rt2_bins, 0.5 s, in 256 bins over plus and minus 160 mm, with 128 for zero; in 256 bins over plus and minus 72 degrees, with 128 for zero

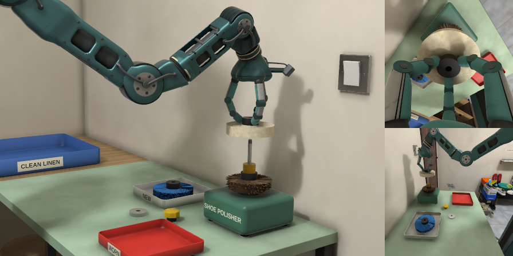R 620 146 274, 0 0 -100, -73 -69 0, 34, tips 0 -26 152, 22 13 151, -22 13 151. Base. Camera 305 -1165 479, 13 98 -17, 99 -13 1

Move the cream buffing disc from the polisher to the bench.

0 62 165 129 127 128 144 223 128 130 126 125 126 126 131 126 126 128 128 128
